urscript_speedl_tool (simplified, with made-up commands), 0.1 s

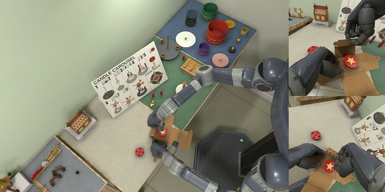R 7 1279 412, 25 94 -21, -92 30 23, 0, tips 17 42 105, 19 55 107, 6 45 63, -10 43 56, -21 41 51. L 18 1348 357, 15 76 63, 97 0 -24, 9, tips 15 -30 124, 15 -64 125, 6 -44 74, -10 -40 66, -21 -39 60. Base. Camera 1363, -5 90 43, 100 5 0

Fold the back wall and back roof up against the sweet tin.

right: speedl(in_tool([-0.007, -0.064, 0.075, 0.08, 0.00, 0.02]), a=5)
right: rq_move(255)
right: set_thumb([0.000, 0.000, 0.000])
right: set_index([0.000, 0.000, 0.000])
right: set_middle([0.000, 0.000, 0.000])
right: set_ring([0.000, 0.000, 0.000])
right: set_little([0.000, 0.000, 0.000])
left: speedl(in_tool([0.000, 0.000, 0.000, 0.00, 0.00, 0.00]), a=5)
left: rq_move(231)
left: set_thumb([-0.010, 0.002, -0.004])
left: set_index([0.000, 0.000, 0.000])
left: set_middle([0.000, 0.000, 0.000])
left: set_ring([0.000, 0.000, 0.000])
left: set_little([0.000, 0.000, 0.000])
set_base([0.000, 0.000, 0.00])
